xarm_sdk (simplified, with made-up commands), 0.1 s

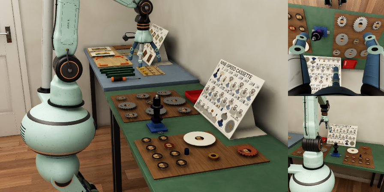R 343 -24 306, 0 1 -100, 57 82 1, 142, tips 0 -82 147, 71 41 147, -71 41 147. Base. Camera -362 -1550 718, 40 86 -33, 91 -42 -1
arm.set_servo_cartesian([342.9, -23.6, 305.9, 179.5, -0.6, 145.2])
arm.set_gripper_position(850)
arm.move_thumb(0.0, -81.8, 146.7)
arm.move_index(70.8, 40.8, 146.7)
arm.move_middle(-70.7, 40.8, 146.7)
base.move(0.0, 0.0, 0.0)

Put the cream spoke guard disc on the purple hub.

arm.set_servo_cartesian([345.1, -55.0, 279.9, 179.9, -0.2, 136.7])
arm.move_index(70.7, 40.7, 146.8)
